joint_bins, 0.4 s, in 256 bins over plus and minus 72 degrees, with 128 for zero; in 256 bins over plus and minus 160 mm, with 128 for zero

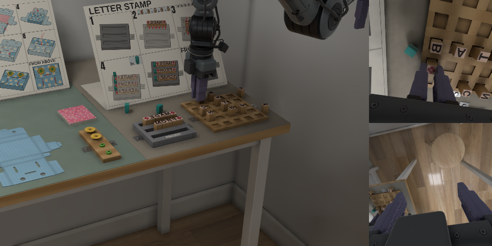R joints 44 -14 -15 63 1 -109 19, 617 -31 317, 0 0 -100, 0 -100 0, 94. L joints 59 52 -113 92 -42 -19 -55, 348 335 35, 0 0 -100, 0 -100 0, 15. Torso joints 772. Base. Camera -544 -1035 794, 47 75 -46, 86 -50 5

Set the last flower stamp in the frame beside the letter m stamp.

128 128 128 128 128 128 128 255 130 130 129 132 125 127 129 21 128 128 128 128
